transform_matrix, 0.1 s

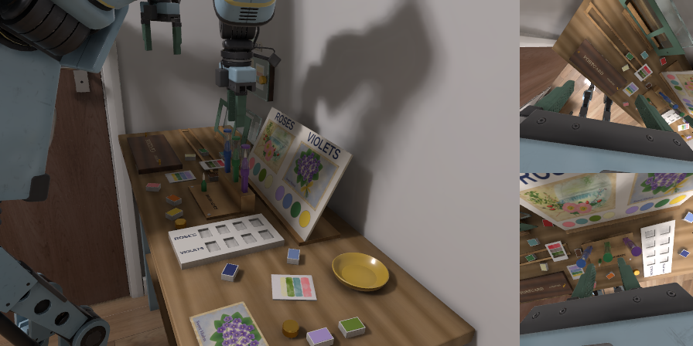R 387 -345 203, 0 0 -100, -53 -85 0, 40. L 498 14 321, 0 0 -100, 0 -100 0, 110. Base. Camera -281 -859 443, 76 50 -41, 57 -82 4
right matrix: 0.850 -0.527 -0.001 0.387 -0.527 -0.850 -0.001 -0.345 0.000 0.001 -1.000 0.203; gripper: 0.040
left matrix: 1.000 0.001 0.000 0.498 0.001 -1.000 0.000 0.014 0.000 0.000 -1.000 0.321; gripper: 0.110
base: 0.000 0.000 0.000

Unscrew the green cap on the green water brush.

right matrix: 0.851 -0.525 0.003 0.388 -0.525 -0.851 -0.001 -0.345 0.003 -0.001 -1.000 0.198
